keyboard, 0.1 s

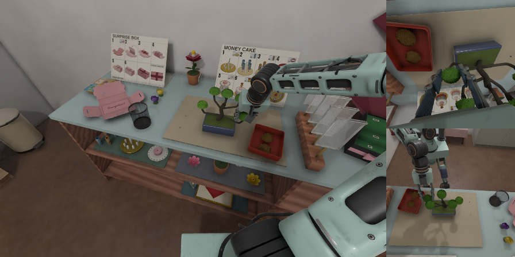R 227 487 541, 6 91 42, -99 2 10, 47. Camera 617, 0 72 70, 100 0 0

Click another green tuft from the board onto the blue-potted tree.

> z11
